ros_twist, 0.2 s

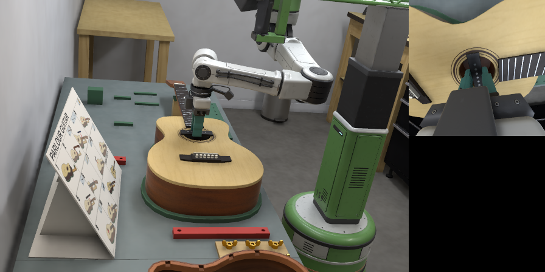R 623 271 985, 0 0 -100, 0 -100 0, 25. Base. Camera 913 1689 1624, -20 -89 -41, -98 16 12

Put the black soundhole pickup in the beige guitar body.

twist: {linear: {x: 0.002, y: -0.001, z: -0.015}, angular: {x: 0.00, y: 0.00, z: 0.00}}
gripper: {position: 0.000}
cmd_vel: {linear: {x: 0.000, y: 0.000}, angular: {z: 0.00}}
